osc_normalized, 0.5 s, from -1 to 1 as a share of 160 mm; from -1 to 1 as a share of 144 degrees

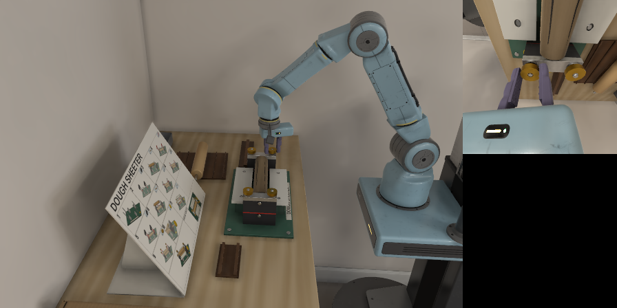R 508 -41 127, -1 0 -100, 97 26 -1, 29. Base. Camera 521 1126 783, 8 -86 -50, -100 -9 -1

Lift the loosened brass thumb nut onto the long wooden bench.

[-0.069, 0.056, 0.002, 0.002, 0.002, 0.442, 0.47, 0.000, 0.000, 0.000]
